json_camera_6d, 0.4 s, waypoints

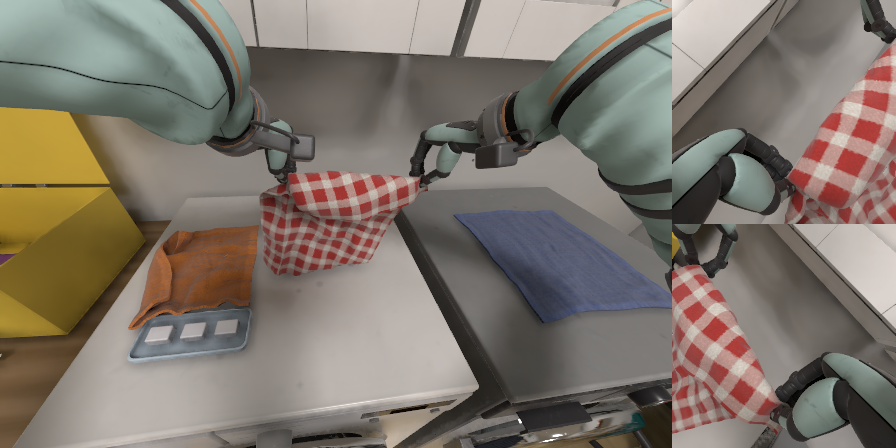R 132 -66 348, -13 61 78, -38 -76 53, 0, tips 11 38 102, 18 44 105, 4 45 104. L -76 -67 334, -1 60 80, -13 79 -60, 0, tips 11 -42 101, 18 -47 105, 4 -43 103. Base. Head -8 22. Camera 474, 4 -77 -63
{"right": {"position": [0.132, -0.066, 0.348], "rotation": [-0.914, 0.228, -0.336, -0.383, -0.758, 0.527], "gripper": 0.000, "thumb": [0.011, 0.038, 0.102], "index": [0.018, 0.044, 0.105], "middle": [0.004, 0.045, 0.104]}, "left": {"position": [-0.076, -0.067, 0.334], "rotation": [0.991, 0.110, -0.075, -0.134, 0.792, -0.596], "gripper": 0.000, "thumb": [0.011, -0.042, 0.101], "index": [0.018, -0.047, 0.105], "middle": [0.004, -0.043, 0.103]}, "base": [0.000, 0.000, 0.000], "head": [-0.139, 0.385]}

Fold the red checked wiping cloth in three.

{"right": {"position": [0.137, -0.029, 0.348], "rotation": [-0.913, 0.229, -0.338, -0.386, -0.753, 0.533], "gripper": 0.000, "thumb": [0.017, 0.063, 0.087], "index": [0.016, 0.025, 0.094], "middle": [0.004, 0.037, 0.100]}, "left": {"position": [-0.070, -0.033, 0.339], "rotation": [0.991, 0.111, -0.076, -0.134, 0.788, -0.601], "gripper": 0.000, "thumb": [0.017, -0.063, 0.087], "index": [0.016, -0.027, 0.094], "middle": [0.004, -0.038, 0.100]}, "base": [0.000, -0.001, 0.000], "head": [-0.139, 0.385]}
